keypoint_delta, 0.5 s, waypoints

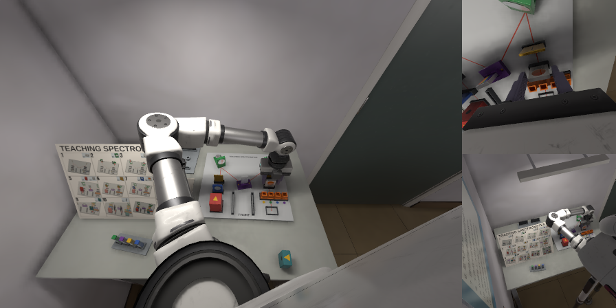R 166 588 379, 0 100 0, 100 0 -4, 50. Base. Head -20 48. Camera 655, 0 74 67, 100 0 0

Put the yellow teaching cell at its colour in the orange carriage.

R462459490525499502476499497 B500500500 E500500
